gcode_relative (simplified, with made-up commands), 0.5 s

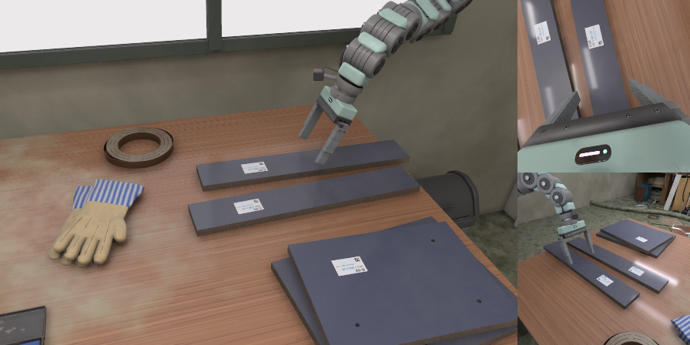R 410 24 863, 41 -1 -91, -3 -100 0, 110. Camera 872 962 1525, -26 -77 -59, -95 29 4

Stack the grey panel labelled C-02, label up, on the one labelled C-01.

G91 G1 X0.4 Y-1.4 Z-10.7 A0.0 B0.0 C0.5 S110.0
